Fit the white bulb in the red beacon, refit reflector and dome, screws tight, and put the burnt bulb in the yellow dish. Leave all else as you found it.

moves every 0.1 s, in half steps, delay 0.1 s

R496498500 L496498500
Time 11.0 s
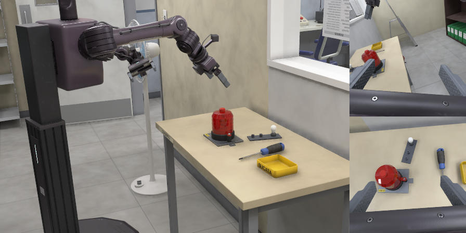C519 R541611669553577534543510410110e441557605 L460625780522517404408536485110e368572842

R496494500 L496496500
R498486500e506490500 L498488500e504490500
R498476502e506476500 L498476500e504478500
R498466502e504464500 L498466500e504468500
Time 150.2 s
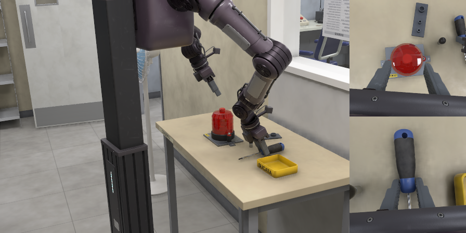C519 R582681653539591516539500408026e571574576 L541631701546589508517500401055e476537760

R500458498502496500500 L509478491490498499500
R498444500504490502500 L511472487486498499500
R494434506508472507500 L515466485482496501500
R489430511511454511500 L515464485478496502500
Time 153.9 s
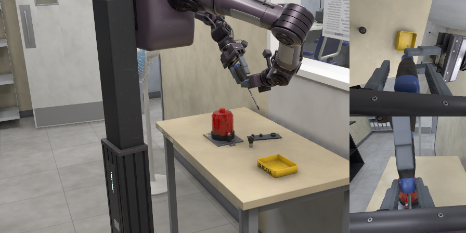C519 R566615671454534582587500548026e579546552 L565610673533575442537434435060e486535758

hold
L496498500500500500460
L498498500500500500460
L498498500500500500460
hold
L496500500500500500460
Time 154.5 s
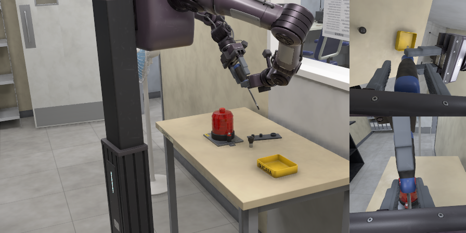C519 R566615671455534582588500548026e579546552 L565610673533575442537434435049e486535758

L496500500500500500465
hold
hold
L498498500
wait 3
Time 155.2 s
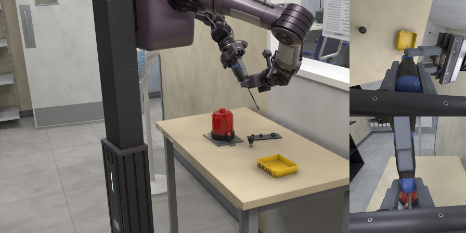C519 R566615671454534582588500548026e579546552 L565610673532575442537434435029e486535758

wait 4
L496498502
hold
hold
hold
R498500498500500500529 L498500500
hold
hold
hold
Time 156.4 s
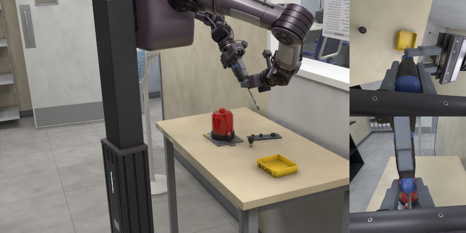C519 R566615671454534582588500548026e579546552 L565611673532575442537434435029e486535758

hold
hold
hold
hold
R500496496
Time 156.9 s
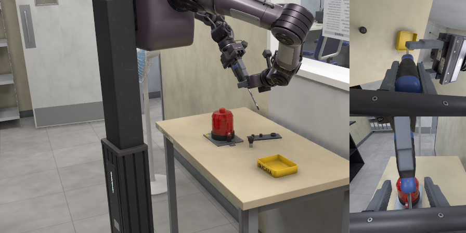C519 R566615671454534582588500548055e579546552 L565611673532575442537434435029e486535758

R505492486
R512486471
R521480455
R528482446494504500500 L496500500500496502500
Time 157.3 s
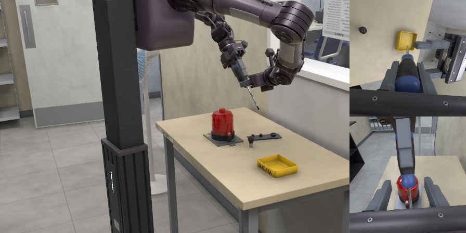C519 R570613665455534582588500548055e577542547 L565611673532575442537434435029e486535758

R532490446484512501500 L494504502499490508500
R532504450474524504500 L492508503499480518500
R533522456465534505500 L489512507498466530500
R533534460462540505500 L487514509497454538500
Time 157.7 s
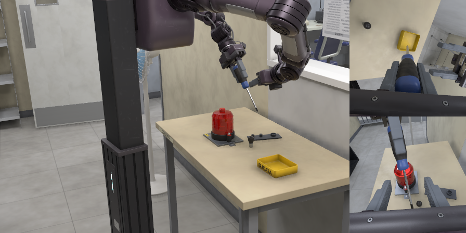C519 R577613655465546582593508535055e573537541 L564612674531578445551438441029e486535757

R533540462462542505500 L487516509497448542500
R531542464464544503500 L487516511497442542500
R531544466466548501500 L489514511499440542500e527502488
R531546466468550500500 L487514509501438540500e531500486
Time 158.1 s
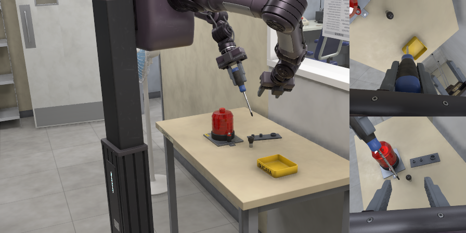C519 R584622647489567573599517499055e569534536 L562616676526586456587459471029e490537756

R529548466470550500500 L487512509503436538500
R531548464472552498500 L487512509503434536500
R533548462474554496500e515512517 L487512509503434534500
R533548460478552494500 L487512509504434530500
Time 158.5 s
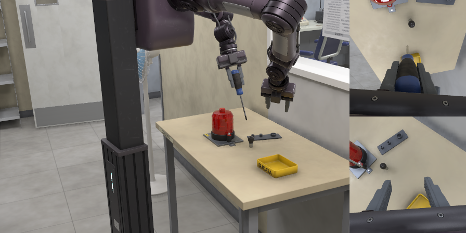C519 R592633638515582555590512457055e569535536 L560619678518593469598487518029e496538753

R533546460483546491500 L489512509506432529500
R525540464486536493500 L489512509508432527500
R518526473492524495500 L489512509510432523500e534504476
R509512485496512496500 L487514507510430521500e540484477
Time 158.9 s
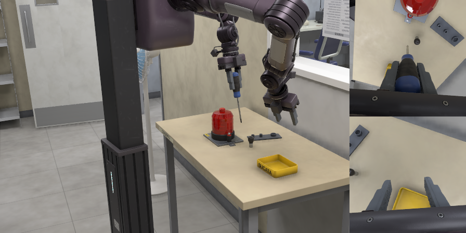C519 R599643630535586536571501429055e572540540 L558623680510598483572505569029e504541747

R500504494498504498500 L487516507513428519500e548464474
L489514507513432517500e548456472
L493514508513438513500e540474471
L494514506509450509500e530486474
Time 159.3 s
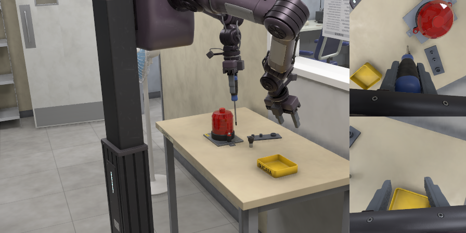C519 R600644629536586535570500428055e572540540 L556626682503600496528503596029e514534741

L494512504508466505500e521488482
L496506504504482502500
hold
L496498500500498500500
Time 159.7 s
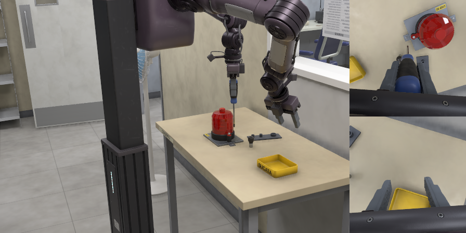C519 R600644629536586535570500428055e572540540 L556628682500600500512500599029e517532738

hold
hold
L494500506500492500500
L487504511500482500500
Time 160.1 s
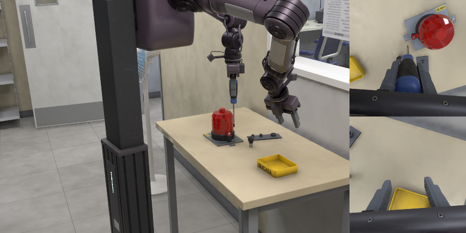C519 R600644629536586535570500428055e572540540 L556628682500600500509500600029e516533739

L483508519500468500500
L480510523500456500500
L480514521498454500500
L485518515498460500500
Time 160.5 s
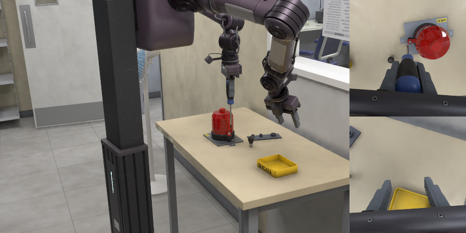C519 R600644629536586535570500428055e572540540 L552631687500600500479500598029e512536742

L491518507500476500500
L496516502
L498508500
L498502500
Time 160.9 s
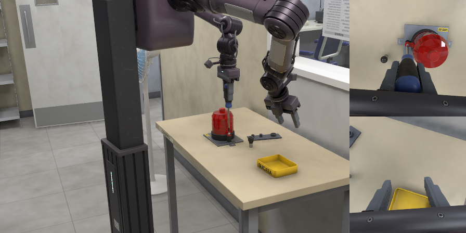C519 R600644629536586535570500428055e572540540 L551635687500600500469500595029e511539743

hold
hold
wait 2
L498502502
L498506502
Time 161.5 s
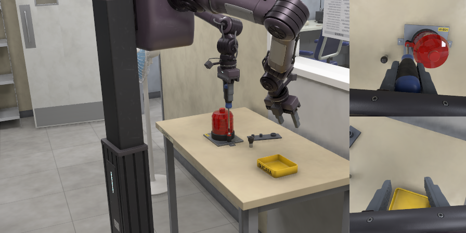C519 R600644629536586535570500428055e572540540 L551635688500600500469500595029e511539743

L496510502e504498496
L496512502500508498500
L498508502500548498500
L498506500500590500500
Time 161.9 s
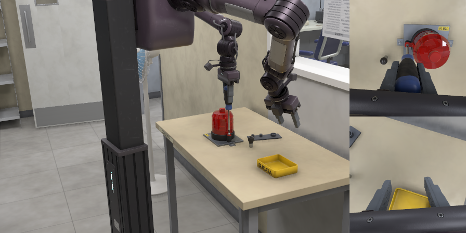C519 R600644629536586535570500428055e572540540 L551637688500600500484500599029e511538742

L498506500500608500500e517476491
L498506500500612500500
L498506500500614498500e515470493
L496506500500612498500
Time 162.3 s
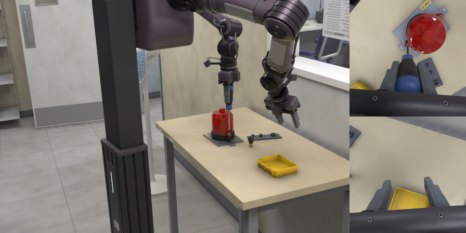C519 R600644629536586535570500428055e572540540 L552637688500600500554500584029e514533741

L498506500500612498500
L498506502500614500500e517472485
L498506500500614500500
L496506500500612498500e519466481
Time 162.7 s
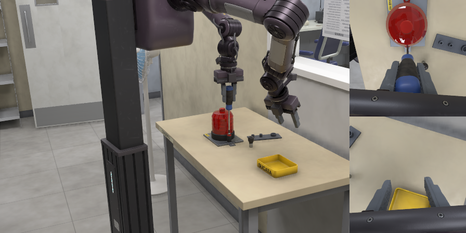C519 R600644629536586535570500428055e572540540 L552637687499600500600501503029e518525738

L496506500500614498500e513478489
L496506502500614498500e504496496
L496506502500612498500e502504500
L496506502500612498500e502506500
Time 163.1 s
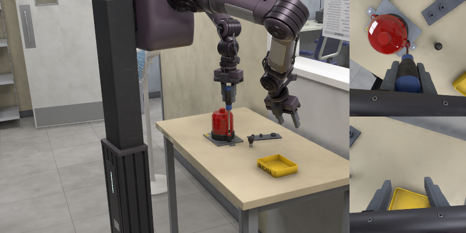C519 R600644629536586535570500428055e572540540 L552637687500600500568500427029e519521736

L498506502500614498500e504502496
L498506500500614498500e502504498
L498506500500612498500e502508500
L496506502500614498500e502502498
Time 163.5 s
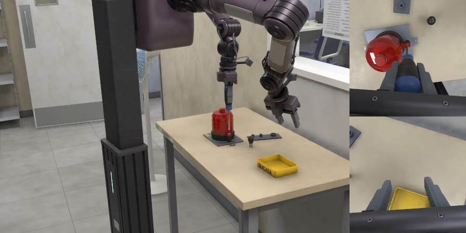C519 R600644629536586535570500428055e572540540 L552637687499600500500500400029e520521736

L496506502498614498500e500504502
L496506502498614498500e498506504
L498506502500612498500e500508502
L498506500500612498500e502508500
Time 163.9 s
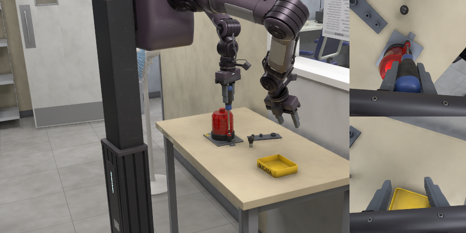C519 R600644629536586535570500428055e572540540 L551637687500600500418500443029e519521736

L498506502500612500500e502504500
L498506502500606500500e500506504
L496506502498566498500
L496506502498524498500
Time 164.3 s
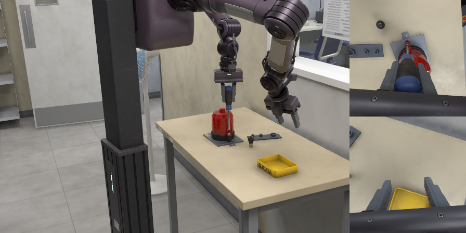C519 R600644629536586535570500428055e572540540 L551637688500600500401500510029e519522737

hold
hold
L498496500
L498488500500492500500
L498488500500452500500
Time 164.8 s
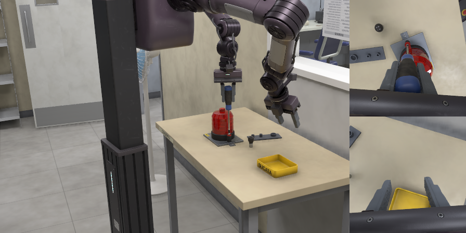C519 R600644629536586535570500428055e572540540 L552636688500600500401500511029e519521737

L496494500500410500500
L496498500500392500500
L496498500500390500500
L498498500500388500500
